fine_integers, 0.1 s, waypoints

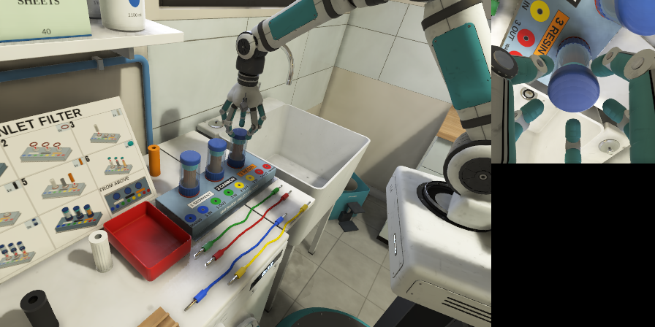R 601 -183 175, -1 0 -100, 81 -59 0, 67, tips 0 -43 146, 39 -13 146, 24 33 146, -24 33 146, -39 -12 146. Base. Camera 350 576 599, 23 -79 -57, -92 -36 14
60057,-18313,17522,-27996,-14239,107,6698,0,-4260,14623,3884,-1253,14606,2409,3310,14614,-2412,3308,14614,-3881,-1249,14606,0,0,0

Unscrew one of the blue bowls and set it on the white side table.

60051,-18275,16067,-30216,-8502,34,6937,0,-4289,14696,4109,-1331,14671,2470,3385,14636,-2473,3382,14636,-4106,-1327,14672,71,51,0
